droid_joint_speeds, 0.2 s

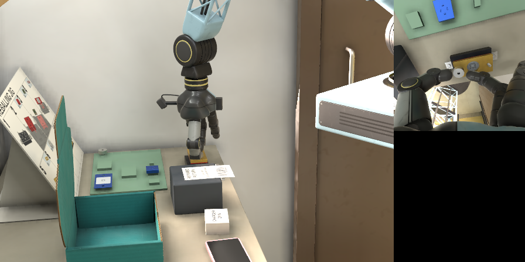R joints -51 38 -20 123 31 24 56, 504 292 53, 0 0 -100, 63 -77 0, 27, tips 0 -27 158, 30 125 157, 0 24 160, -30 123 158. Torso joints 586. Camera -705 1350 642, 72 -62 -31, -66 -75 -3

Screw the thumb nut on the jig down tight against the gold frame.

[0.33, -0.07, 0.43, 0.01, -0.69, -0.15, -1.34, 0.82, 0.000, 0.000, 0.000, 0.000, 0.000, 0.000, 0.000, 0.000, 0.000, 0.000, 0.000, 0.000, 0.000]
